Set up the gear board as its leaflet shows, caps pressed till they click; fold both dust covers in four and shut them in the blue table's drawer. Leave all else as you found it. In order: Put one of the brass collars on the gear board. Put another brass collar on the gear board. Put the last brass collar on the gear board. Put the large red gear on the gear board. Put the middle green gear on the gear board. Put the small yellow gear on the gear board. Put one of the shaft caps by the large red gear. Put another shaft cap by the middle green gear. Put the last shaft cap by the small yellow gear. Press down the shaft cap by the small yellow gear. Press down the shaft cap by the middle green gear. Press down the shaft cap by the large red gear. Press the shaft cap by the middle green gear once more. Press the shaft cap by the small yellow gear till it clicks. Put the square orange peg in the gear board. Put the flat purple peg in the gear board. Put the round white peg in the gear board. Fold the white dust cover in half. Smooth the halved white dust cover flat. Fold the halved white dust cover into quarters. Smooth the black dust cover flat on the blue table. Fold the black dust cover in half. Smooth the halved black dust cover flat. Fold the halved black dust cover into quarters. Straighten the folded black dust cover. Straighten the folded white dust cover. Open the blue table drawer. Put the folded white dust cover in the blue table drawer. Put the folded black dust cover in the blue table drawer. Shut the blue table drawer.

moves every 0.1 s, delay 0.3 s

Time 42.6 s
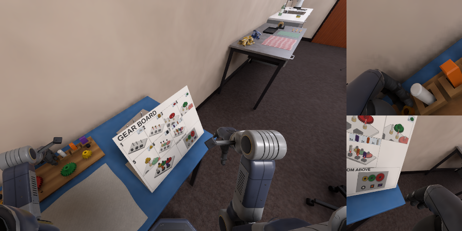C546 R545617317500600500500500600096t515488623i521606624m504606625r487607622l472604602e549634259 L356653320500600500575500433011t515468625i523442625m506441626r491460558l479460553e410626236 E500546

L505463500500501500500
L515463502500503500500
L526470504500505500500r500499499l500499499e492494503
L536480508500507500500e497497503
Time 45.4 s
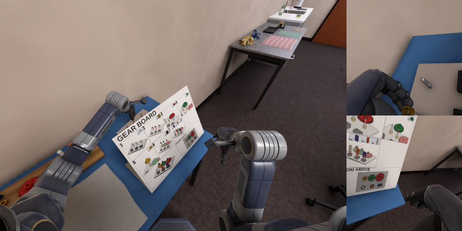C546 R545617317500600500500500600096t515488623i521606624m504606625r487607622l472604602e549634258 L441639379500600500521500402011t515468625i523442625m506441626r490457556l478458551e412608286 E500546

hold
hold
L500499498
L499500498
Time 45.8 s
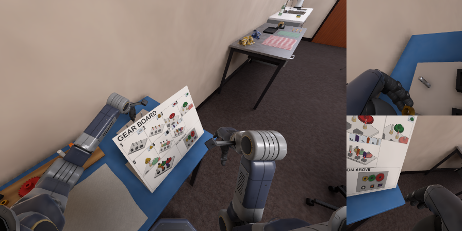C546 R545617317500600500500500600096t515488623i521606624m504606625r487607622l472604602e549634258 L441640380500600500521500402011t515468625i523442625m506441626r490457556l478458551e412609286 E500546

L499502498
L500504499
L501506499t499485495m500509496
L501506499
L501505499
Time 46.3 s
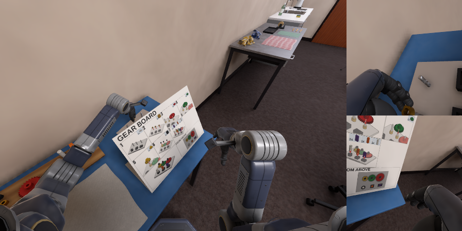C546 R545617317500600500500500600096t515488623i521606624m504606625r487607622l472604602e549634258 L441641379500600500521500402011t515468625i523442625m506441626r490457556l478458551e412610285 E500546

L501505499
hold
L500502498
hold
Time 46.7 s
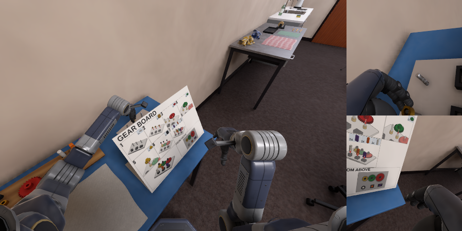C546 R545617317500600500500500600096t515488623i521606624m504606625r487607622l472604602e549634258 L441643379500600500521500402011t514468625i523443625m507441626r490457556l478458551e413611285 E500546

hold
Lt501485496
L501499499
hold
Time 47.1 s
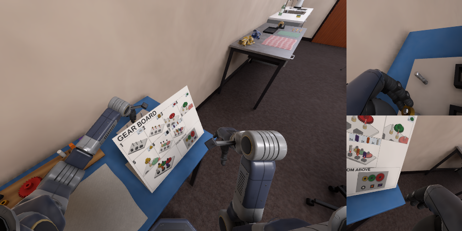C546 R545617317500600500500500600096t515488623i521606624m504606625r487607622l472604602e549634258 L441644379500600500521500402011t514468625i523443625m507441626r490457556l478458551e413611284 E500546

L501500499500500499500
L501502499
L501505498
L501508498
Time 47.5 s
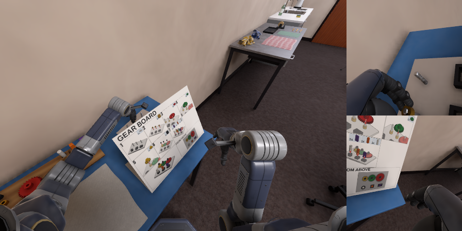C546 R545617317500600500500500600096t515488623i521606624m504606625r487607622l472604602e549634258 L441644379500600500521500402011t514468625i523443625m507441626r490457556l478458551e413611284 E500546

L501509499
L501510498
L501510498t502484495
L501509498
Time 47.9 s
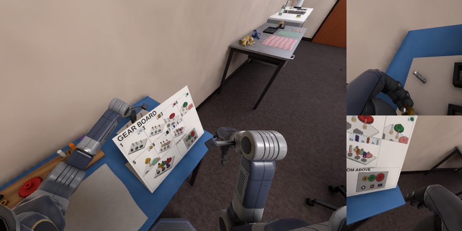C546 R545617317500600500500500600096t515488623i521606624m504606625r487607622l472604602e549634258 L441647379501600500521500402011t514468625i523443625m507441626r490457556l478458551e413612283 E500546

L501506499
L501503499
hold
L501500498
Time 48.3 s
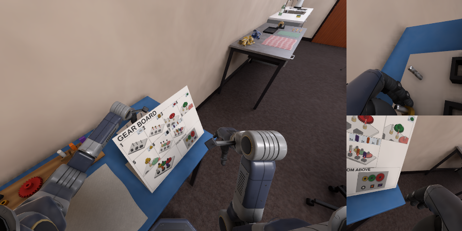C546 R545617317500600500500500600096t515488623i521606624m504606625r487607622l472604602e549634258 L441651379501600500521500402011t515468625i523443625m507441626r490457556l478458551e414613282 E500546

hold
hold
Lt501489497i499506498m499508497
Lt500496499i500502499m500503499
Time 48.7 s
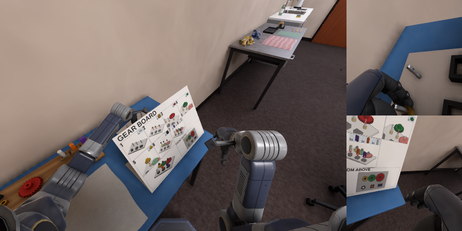C546 R545617317500600500500500600096t515488623i521606624m504606625r487607622l472604602e549634258 L441652379500600500521500402011t515468625i523443625m507441626r490457556l478458551e414614282 E500546

Lt500501500i500499500m500499500
Lt500502500i500498500m500498500
Lt500503500i499497500m500497500
Lt500504500i500496500m500496500
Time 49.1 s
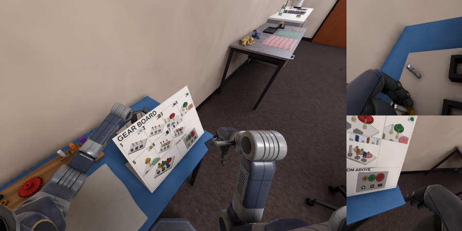C546 R545617317500600500500500600096t515488623i521606624m504606625r487607622l472604602e549634258 L441652379501600500521500402013t515469625i524442625m506440626r490457556l478458551e414614282 E500546

Lt500509500i500488500m500488499r500502503l501502502
Lt500507500i500490500m500488499r500501503l500501502
Lm500494500r500502506l500502505
Lt501501499m500501500r500501504l500500504
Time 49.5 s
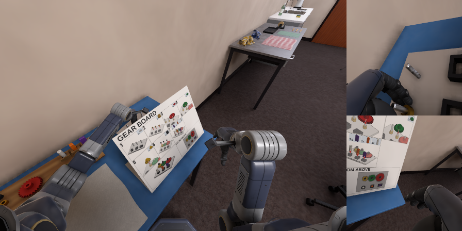C546 R545617317500600500500500600096t515488623i521606624m504606625r487607622l472604602e549634258 L441652379501600500521500402025t514474625i524435626m506433626r490457557l478459552e414614282 E500546

Lm500502500l500500502
Lr500500502l500500502
Lr500500502
Lr500500502
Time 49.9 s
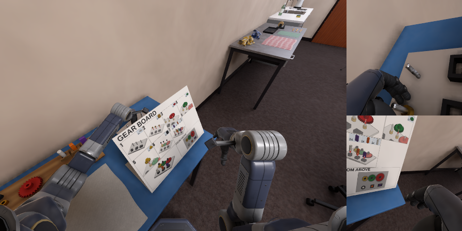C546 R545617317500600500500500600096t515488623i521606624m504606625r487607622l472604602e549634258 L441652379501600500521500402035t515478624i523429625m506428625r490459563l478460557e414614282 E500546

Lt500499500r500500502l501500501
L500498499l501500501
L501493499e497495503
L501485499l500501501
L500472499
L497463496
L488466487
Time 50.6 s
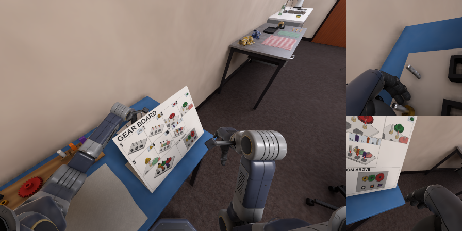C546 R545617317500600500500500600096t515488623i521606624m504606625r487607622l472604602e549634258 L441650379500600500521500402034t515478624i523429625m506428625r490459565l479460559e413612283 E500546

L477476478500499500500
L468486472500498500500e482505477
L465493469499498500500
L464496468499498500500
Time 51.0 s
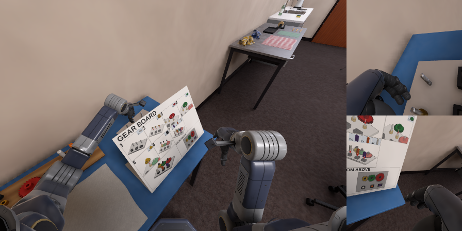C546 R545617317500600500500500600096t515488623i521606624m504606625r487607622l472604602e549634258 L438637376500600500521500402034t515478624i523429625m506428625r490459566l478461559e409611281 E500546

L463497468500498500500
L463497469500498500500
L464498468499498500500e493507470
L464498468499498500500e494506470
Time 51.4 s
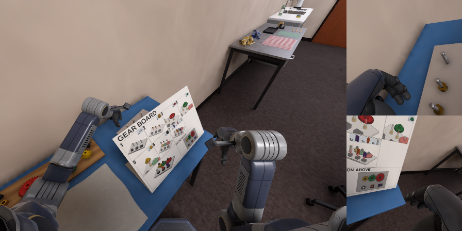C546 R545617317500600500500500600096t515488623i521606624m504606625r487607622l472604602e549634258 L422634363501600500524500403034t515478624i523429625m506428625r490459566l478461559e403615267 E500546

L463498468500498501500e498506471
L464499468500498500500e500506472
L464499468500498500500
L464499468
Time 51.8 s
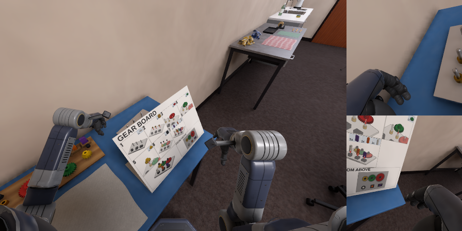C546 R545617317500600500500500600096t515488623i521606624m504606625r487607622l472604602e549634258 L406633349501600500527500404034t515478624i523429625m506428625r490459566l478461559e402619253 E500546

L465499468499499500500
L465499467
L466499466
L466499466
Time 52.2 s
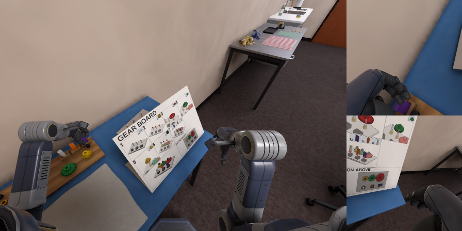C546 R545617317500600500500500600096t515488623i521606624m504606625r487607622l472604602e549634258 L390633335500600501530501405034t515478624i523429625m506428625r490459566l478461559e403621242 E500546

L466499466e507504488
L466500465e512508497
L467501465500501500500e512508504
L467502465500502501500e508505506
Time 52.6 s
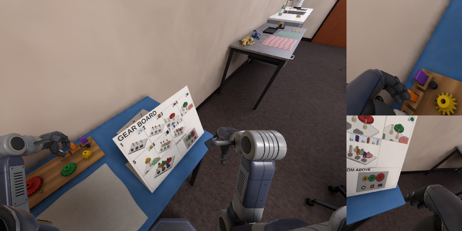C546 R545617317500600500500500600096t515488623i521606624m504606625r487607622l472604602e549634258 L374633321500600500530500405034t515478624i523429625m506428625r490459566l478461559e406623234 E500546

L467502465499503501500e502501505
L467502465499503500500e496498503
L467502465500503500500e493496503
L467502465500504500500e490493499
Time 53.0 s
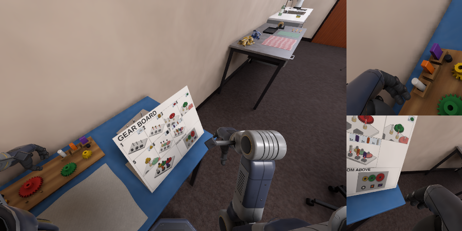C546 R545617317500600500500500600096t515488623i521606624m504606625r487607622l472604602e549634258 L359634305500600500528500404034t515478624i523429625m506428625r490459566l478461559e409625236 E500546

L468502465500504501500e486490495
L469503466500504501500e486490498
L473503468499504500500e486490499
L480502477499503500500
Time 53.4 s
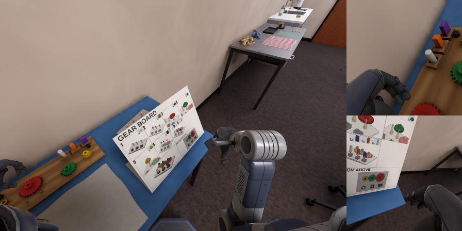C546 R545617317500600500500500600096t515488623i521606624m504606625r487607622l472604602e550634258 L344635290501600500523500403034t515478624i523429625m506428625r490459566l478461559e405623235 E500546

L488501485500502501500
L495499492
hold
hold
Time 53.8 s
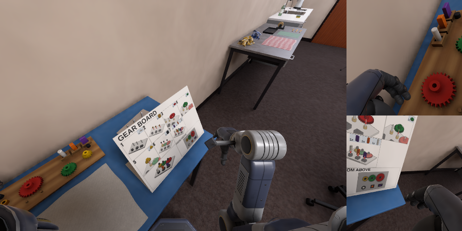C546 R546617318500600500500500600096t515488623i521606624m504606625r487607622l472604602e550634258 L334637279501600500517500402034t515478624i523429625m506428625r490459566l478461559e400619235 E500546

hold
L501503500
L501506499500501500500
L501512499500503500500
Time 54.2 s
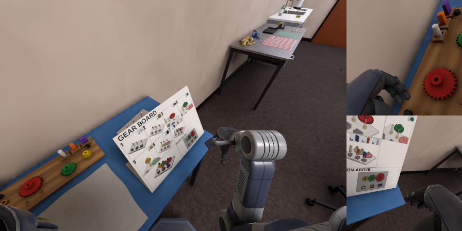C546 R546617318500600500500500600096t515488623i521606624m504606625r487607622l472604602e550634258 L333637278500600500517500401034t515478624i523429625m506428625r490459566l478461559e400618234 E500546

L501517499500503500500
L502521499500502500500
L502522499e507506508
L501521499
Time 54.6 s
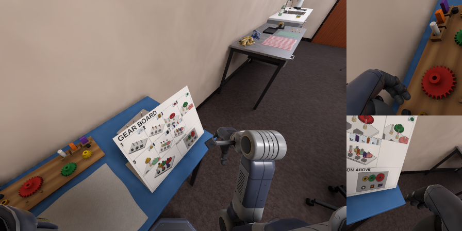C546 R546617318500600500500500600096t515488623i521606624m504606625r487607622l472604602e549634258 L333641278500600500514500401034t515478624i523429625m506428625r490459566l478461559e401619234 E500546

L501519500
L500513499
L501507499
L501503499
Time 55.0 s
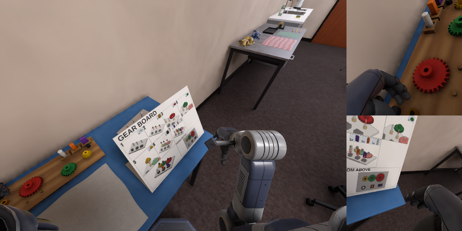C546 R546617318500600500500500600096t515488623i521606624m504606625r487607622l472604602e550634258 L333651278500600500513500401034t515478624i523429625m506428625r490459566l478461559e404622237 E500546

hold
hold
Li501500500
Lt500497500i501504500m500504500
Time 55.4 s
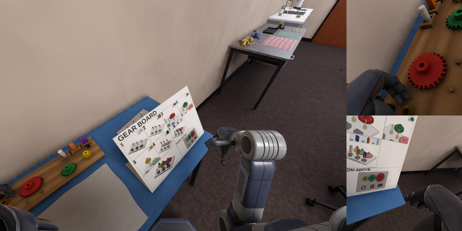C546 R545617318500600500500500600096t515488623i521606624m504606625r487607622l472604602e549634258 L333654278500600500513500401034t515478624i523429625m506428625r490459566l478461559e404622237 E500546

Lt500496500i500505500m500505500
Li500505500m500505500
Lt500497500i500506500m500505500
Lt499497500i500506500m500505500
Li500506500m500505500
Lt500497500i499507499m500505500
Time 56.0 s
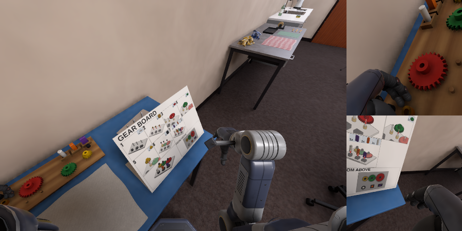C546 R545617318500600500500500600096t515488623i521606624m504606625r487607622l472604602e549634258 L333654278500600500513500401026t516474624i524432626m506434625r490459566l478461559e404622237 E500546

Lt500497500i499507499m500505500
Lt500496501i500506500m500505500
L501500498t500501500i500504500m500500499
Lt500498499i500501499m500502499
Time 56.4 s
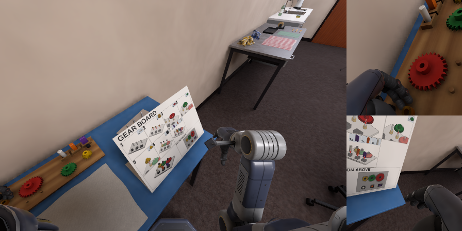C546 R545617318500600500500500600096t515488623i521606624m504606625r487607622l472604602e549634258 L333654278500600500513500401016t515471624i524439625m506440625r490459566l478461559e404622237 E500546

L501501498500501500500t501492498i499502499m500505498r500500499l501500499
Lt501486496i499504498m499507497r500500497l501500497
L501500499500500500500t501485496i499506498m499507497
Li499507498m500508497r500500497l501500497
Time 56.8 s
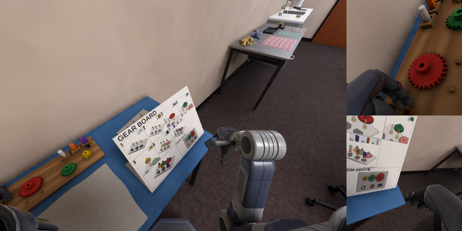C546 R545617318500600500500500600096t515488623i521606624m504606625r487607622l472604602e549634258 L333654278500600500513500401014t515471624i524442625m506441625r490459566l478461559e404622237 E500546

Lr500500497
Ll501499498
Lm499507497r500500497l500500498
hold
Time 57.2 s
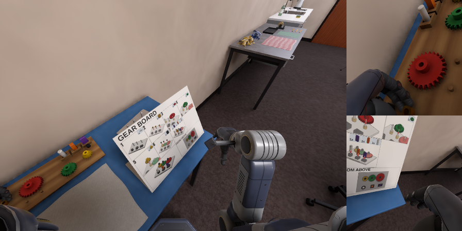C546 R545617318500600500500500600096t515488623i521606624m504606625r487607622l472604602e549634258 L333654278500600500513500401011t515469624i524443625m506442625r490460562l479461556e404622237 E500546

L501499499r500499497l500500498
L501493499
L501485499
L502471500r499499499l500499499
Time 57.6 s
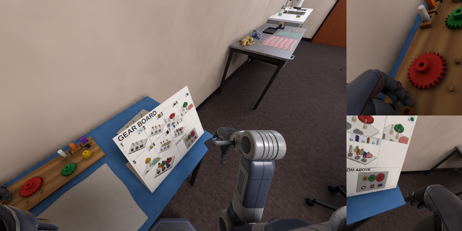C546 R545617318500600500500500600096t515488623i521606624m504606625r487607622l472604602e549634258 L333654278500600500513500401011t515469624i524444625m506442625r491459558l479461553e404622237 E500546

L506461502
L517464511
L529475521500499500500r500499499l500499499
L536485528500498500500
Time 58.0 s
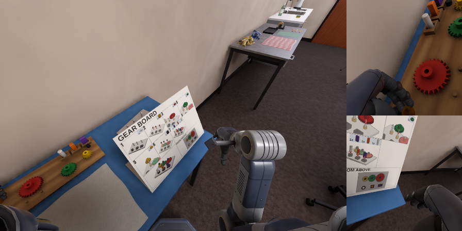C546 R546617318500600500500500600096t515488623i521606624m504606625r487607622l472604602e550634258 L334643278500600500513500401011t515469624i524443625m506442625r490458557l479460552e402620237 E500546

L538490531
L537492532500499499500
L537494532500498499500
L537496532
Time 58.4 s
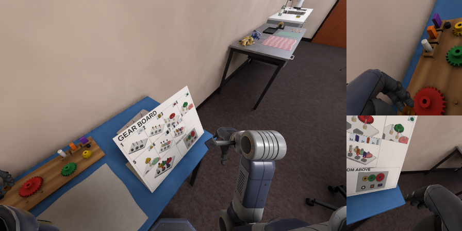C546 R546617318500600500500500600096t515488623i521606624m504606625r487607622l472604602e549634258 L348635290499600500515500401011t515469624i524443625m506442625r490457556l478459551e408625241 E500546

L537496532501499500500
L536497533
L536498533e509504506
L536498534e507503506
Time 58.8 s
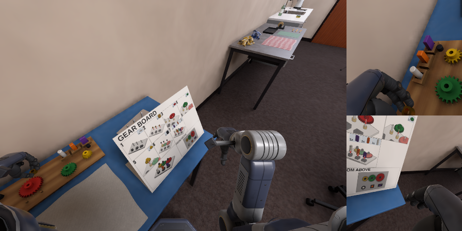C546 R545617317500600500500500600096t515488623i521606624m504606625r487607622l472604602e549634258 L364633304500600500517500401011t515469624i524443625m506442625r490457556l478459551e415628245 E500546

L536498534e506502509
L536499534e505501510
L535500533
L535499534500501500500
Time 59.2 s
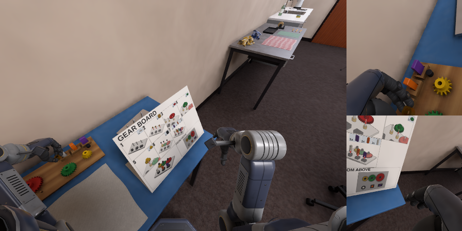C546 R545617317500600500500500600096t515488623i521606624m504606625r487607622l472604602e549634258 L379632320500600500517500401011t515469624i524443625m506442625r490457556l478459551e418630248 E500546

L535499534
L535499534501502500500
L534500534501502500500
L534500535501502500500
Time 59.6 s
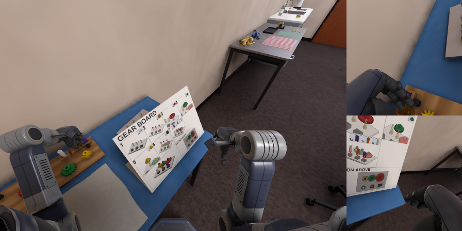C546 R545617317500600500500500600096t515488623i521606624m504606625r487607622l472604602e549634258 L394633335500600499516499401011t515469624i524443625m506442625r490457556l478459551e419629254 E500546

L534500535500503500500
L533500534500503500500
L530500531501503500500
L522500522
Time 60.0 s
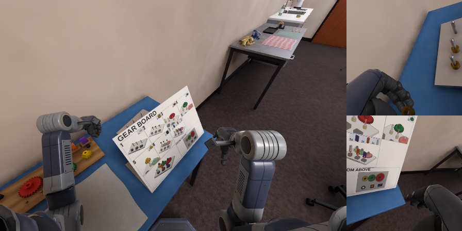C546 R545617317500600500500500600096t515488623i521606624m504606625r487607622l472604602e549634258 L409633351500600499512499401011t515469624i524443625m506442625r490457556l478459551e418626263 E500546

L513499513501501500500
L506499505
L502499501t499486496i498507497l500499500
hold
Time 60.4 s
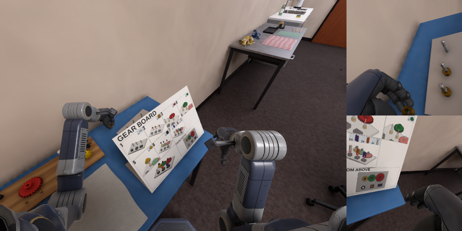C546 R545617317500600500500500600096t515488623i521606624m504606625r487607622l472604602e549634258 L419633362500600500509500400011t515469624i524443625m506442625r490457556l478459551e418623270 E500546

hold
L504499503500502501500
L508499508500504501500
L515499516500507500500e496491513
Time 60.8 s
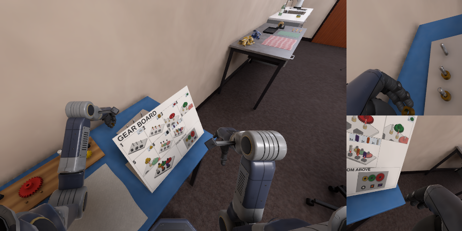C546 R545617317500600500500500600096t515488623i521606624m504606625r487607622l472604602e549634258 L419633362500600500509500400011t514469624i523444625m506442625r490457556l478458551e418623271 E500546

L521500522500509500500e496488519
L525500527500510500500
L528499529500509500500
L528499530501508500500
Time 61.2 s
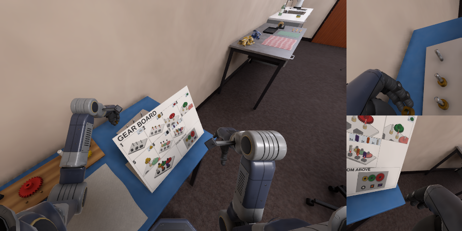C546 R545617317500600500500500600096t515488623i521606624m504606625r487607622l472604602e549634258 L425633369500600500500500400011t514469624i523444625m506442625r490457556l478458551e417620276 E500546

L529500529501506500500t502486496i499506498
L529500528501503500500
L529501528501501500500
L528506524
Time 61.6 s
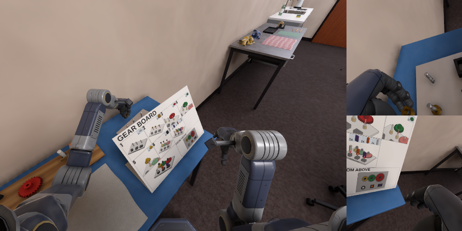C546 R545617317500600500500500600096t515488623i521606624m504606625r487607622l472604602e549634258 L437634383499600499487499401011t514469624i524444625m506442625r490457556l478458551e419613287 E500546

L524510518
L514512510
L505510503
L500507499
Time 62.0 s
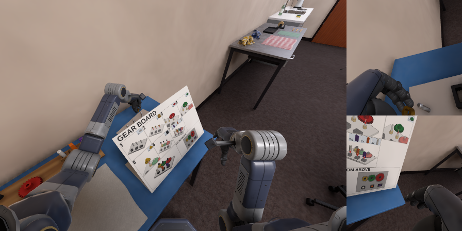C546 R545617317500600500500500600096t515488623i521606624m504606625r487607622l472604602e549634258 L449636393499600499486499401011t515469624i524444625m506442625r490457556l478458551e426607295 E500546

L500502498
hold
hold
hold
